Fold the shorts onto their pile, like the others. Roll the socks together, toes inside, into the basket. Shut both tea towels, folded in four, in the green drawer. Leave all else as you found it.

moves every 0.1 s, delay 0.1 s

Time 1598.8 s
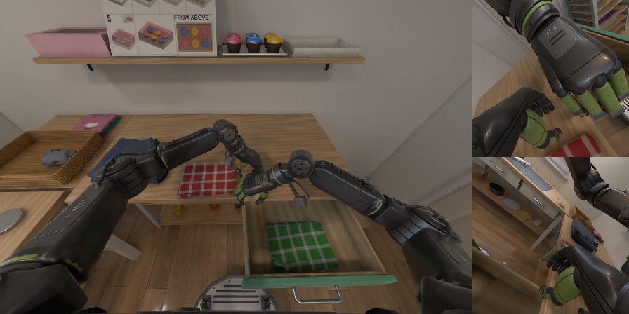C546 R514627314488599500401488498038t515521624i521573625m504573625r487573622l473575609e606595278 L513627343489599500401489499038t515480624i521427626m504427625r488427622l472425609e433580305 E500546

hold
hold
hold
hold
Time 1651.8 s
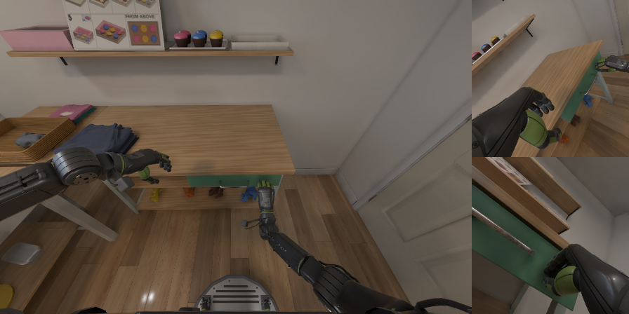C546 R531670362499541591500409541004t515537625i521556625m504557625r488557622l472559609e564630256 L438608331508598515452518414038t515480624i521427626m505426625r487427622l472425609e369562249 E500546

R502499511
R502499511i501514502
R502499510
R502499509
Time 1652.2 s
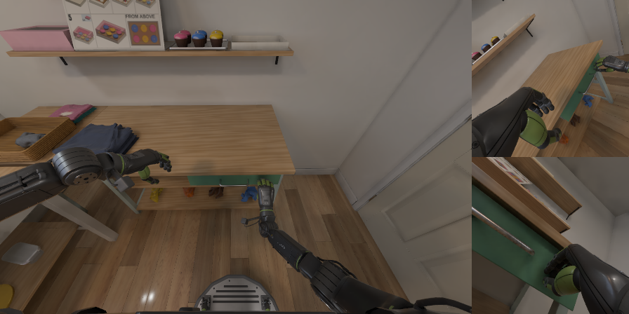C546 R531670365499541591500409541004t515537625i521556624m504556625r488557622l472559609e563629259 L438608331508598515452518414038t515480624i521427626m505426625r487427622l472425609e369562249 E500546

R502499509
R501499509i501513504
R501498509
R502499510
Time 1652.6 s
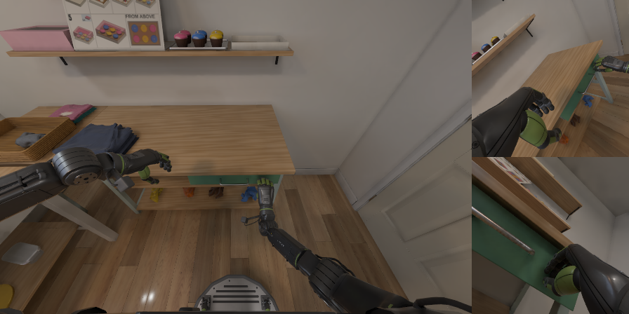C546 R531670366499540591500409540004t515537625i521556624m504556625r488557622l472559609e563628260 L438608331508598515452518414038t515480624i521427626m505426625r487427622l472425609e369562249 E500546

R502499511
R501501501500500500500i501515504
R501500501
Ri501514503
